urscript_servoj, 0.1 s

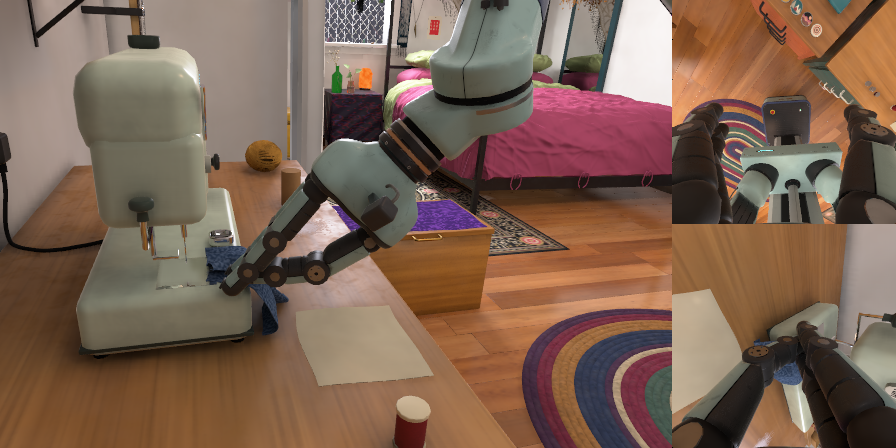R joints -47 -23 -93 140 -148 46 108, 326 -696 79, 37 -58 -73, 34 -65 68, 0, tips 0 21 173, 15 27 192, -15 28 192. L joints -37 26 -4 76 -48 107 91, 527 -5 372, 0 0 -100, 0 -100 0, 152, tips 0 92 177, 15 -91 178, -15 -91 178. Torso joints 423. Camera 690 -417 320, -81 -46 -36, -50 86 4
servoj([-0.8176, -0.4074, -1.6217, 2.4507, -2.5800, 0.8092, 1.8936]) # right
rq_move(255) # right
set_thumb([0.000, 0.021, 0.173]) # right
set_index([0.015, 0.027, 0.192]) # right
set_middle([-0.015, 0.028, 0.192]) # right
servoj([-0.6534, 0.4612, -0.0775, 1.3267, -0.8320, 1.8640, 1.5911]) # left
rq_move(0) # left
set_thumb([0.000, 0.092, 0.177]) # left
set_index([0.015, -0.091, 0.178]) # left
set_middle([-0.015, -0.091, 0.178]) # left
set_torso([0.423])

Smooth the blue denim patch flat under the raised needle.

servoj([-0.8273, -0.4094, -1.6304, 2.4493, -2.5744, 0.8083, 1.8911]) # right
set_thumb([0.000, 0.044, 0.156]) # right
set_index([0.015, 0.015, 0.190]) # right
set_middle([-0.015, 0.015, 0.190]) # right
servoj([-0.6538, 0.4626, -0.0777, 1.3247, -0.8331, 1.8658, 1.5904]) # left
